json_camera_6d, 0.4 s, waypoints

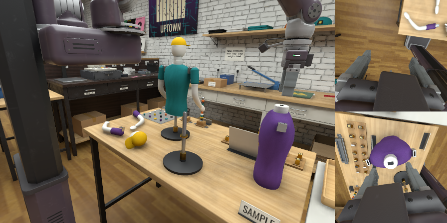R 383 -68 574, -3 95 30, -44 26 -86, 68. L -542 -361 1033, -2 95 30, 70 23 -68, 94. Base. Camera 441, 2 -95 -30
{"right": {"position": [0.383, -0.068, 0.574], "rotation": [0.899, 0.153, -0.410, -0.437, 0.258, -0.862], "gripper": 0.068}, "left": {"position": [-0.542, -0.361, 1.033], "rotation": [0.719, -0.197, 0.667, 0.695, 0.226, -0.682], "gripper": 0.094}, "base": [0.000, 0.000, 0.000]}

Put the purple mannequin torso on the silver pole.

{"right": {"position": [0.382, -0.013, 0.594], "rotation": [0.903, 0.147, -0.404, -0.429, 0.265, -0.863], "gripper": 0.068}, "left": {"position": [-0.541, -0.361, 1.032], "rotation": [0.719, -0.198, 0.667, 0.695, 0.225, -0.683], "gripper": 0.094}, "base": [0.000, 0.000, 0.000]}
